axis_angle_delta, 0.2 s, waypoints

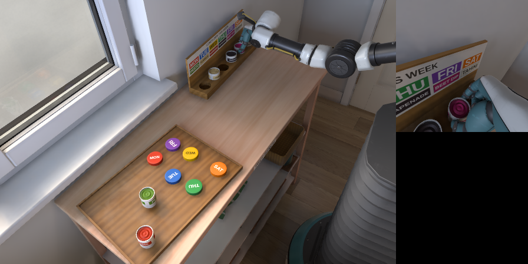R 733 -381 52, 41 18 -89, 41 -91 1, 23, tips 14 20 124, 15 72 125, 6 45 63, -10 43 56, -22 42 51. Base. Camera 238 737 848, 38 -56 -74, -87 -49 -8

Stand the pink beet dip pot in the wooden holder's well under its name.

position: 0.0 0.0 0.1; gripper: 0.9; thumb: 0.2 1.2 -0.3; index: 0.1 -1.4 -0.3; middle: 0.0 0.0 0.1; ring: 0.0 0.0 0.0; little: 0.0 0.0 0.0
base: 0.0 0.0 0.0
